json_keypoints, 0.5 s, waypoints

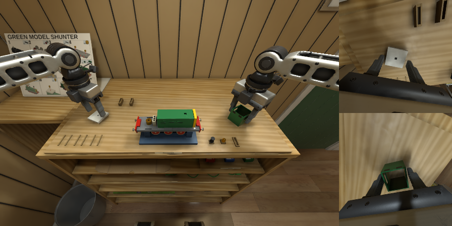R 463 -273 45, 0 0 -100, -85 -52 0, 63. L 478 292 48, 0 0 -100, -40 -91 0, 61. Base. Head 0 45. Camera 121 0 393, 71 0 -71, 0 -100 0
{"right": {"points": [462.9, -273.2, 165.0, 498.5, -251.5, 45.1, 427.7, -294.9, 45.0]}, "left": {"points": [478.1, 292.4, 168.3, 461.3, 255.4, 48.4, 494.1, 329.5, 48.3]}, "base": [0.0, 0.0, 0.000], "head": [0.001, 0.785]}

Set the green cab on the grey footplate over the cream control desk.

{"right": {"points": [461.4, -267.5, 176.1, 490.5, -249.8, 56.2, 432.8, -285.3, 56.1]}}
